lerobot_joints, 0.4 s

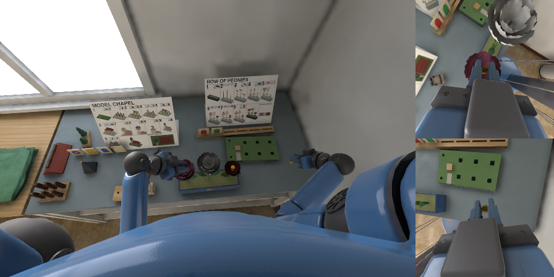R joints 54 -4 108 31 -94 -63, 381 -436 200, 49 20 -85, 27 -96 -7, 18. L joints -6 -17 131 32 -95 -57, 355 70 269, 20 -55 -81, -94 -33 -1, 18. Torso joints 831. Base. Camera 93 -6 960, 49 -4 -87, -9 -100 0
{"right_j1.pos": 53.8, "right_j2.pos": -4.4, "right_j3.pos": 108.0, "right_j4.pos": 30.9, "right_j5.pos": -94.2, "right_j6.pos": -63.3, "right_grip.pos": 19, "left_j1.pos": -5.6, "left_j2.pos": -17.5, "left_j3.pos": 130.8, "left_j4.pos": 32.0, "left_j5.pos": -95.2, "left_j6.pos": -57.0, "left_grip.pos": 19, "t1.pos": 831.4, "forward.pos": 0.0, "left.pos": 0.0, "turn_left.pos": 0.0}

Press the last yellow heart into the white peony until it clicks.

{"right_j1.pos": 40.5, "right_j2.pos": -10.0, "right_j3.pos": 124.9, "right_j4.pos": 30.9, "right_j5.pos": -105.5, "right_j6.pos": -53.9, "right_grip.pos": 0, "left_j1.pos": -6.2, "left_j2.pos": -16.9, "left_j3.pos": 132.2, "left_j4.pos": 31.4, "left_j5.pos": -97.2, "left_j6.pos": -55.3, "left_grip.pos": 0, "t1.pos": 831.0, "forward.pos": 0.1, "left.pos": -0.2, "turn_left.pos": 0.0}
